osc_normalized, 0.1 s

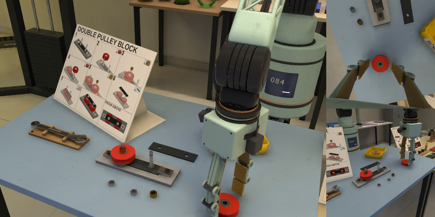R 943 -28 42, 0 0 -100, -92 38 0, 90. Camera 1529 75 635, -78 -36 -52, -42 91 0

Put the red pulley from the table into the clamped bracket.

[-0.002, 0.001, -0.027, 0.000, 0.000, 0.000, -0.02]
